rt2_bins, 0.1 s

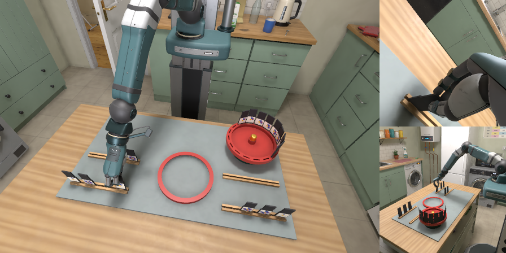R 729 -132 898, 0 -17 -99, 100 1 0, 10, tips 15 35 125, 21 60 125, 4 59 126. Base. Camera 1002 129 1479, -69 -7 -72, -15 99 5

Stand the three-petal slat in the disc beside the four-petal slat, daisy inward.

0 128 128 128 128 128 128 251 128 129 128 128 127 128 128 126 128 128 128 128
